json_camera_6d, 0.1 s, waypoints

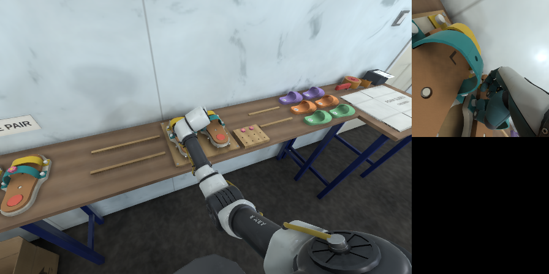R -18 -59 840, 33 40 86, -41 -76 51, 7, tips 15 32 103, 18 65 108, 6 44 74, -10 40 66, -21 39 59. Base. Head -30 40. Camera 583, 5 -71 -70
{"arm": {"position": [-0.018, -0.059, 0.840], "rotation": [-0.852, 0.515, 0.088, -0.406, -0.759, 0.510], "gripper": 0.007, "thumb": [0.015, 0.032, 0.103], "index": [0.018, 0.065, 0.108], "middle": [0.006, 0.044, 0.074], "ring": [-0.010, 0.040, 0.066], "little": [-0.021, 0.039, 0.059]}, "base": [0.000, 0.000, 0.000], "head": [-0.518, 0.698]}

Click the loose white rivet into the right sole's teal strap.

{"arm": {"position": [-0.015, -0.048, 0.852], "rotation": [-0.850, 0.519, 0.086, -0.407, -0.753, 0.517], "gripper": 0.012, "thumb": [0.020, 0.027, 0.110], "index": [0.018, 0.065, 0.108], "middle": [0.006, 0.043, 0.074], "ring": [-0.010, 0.040, 0.065], "little": [-0.021, 0.039, 0.059]}, "base": [0.000, 0.000, 0.000], "head": [-0.515, 0.699]}
